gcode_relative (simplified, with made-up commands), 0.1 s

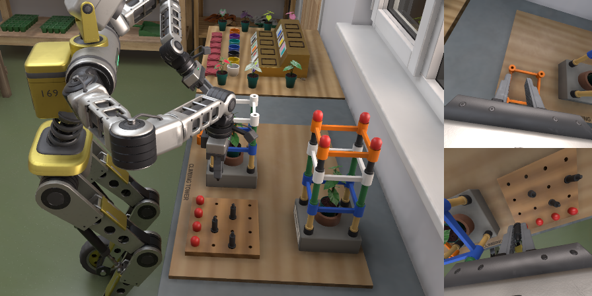R 367 -285 137, 0 0 -100, -31 -95 0, 14. L 407 128 147, 66 -12 -74, -18 -98 0, 30. Base. Camera 221 -1229 854, 13 82 -56, 99 -14 3

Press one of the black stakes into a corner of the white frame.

T1 G91 G1 X3.5 Y5.0 Z22.7 A0.0 B0.0 C0.0 S0.0
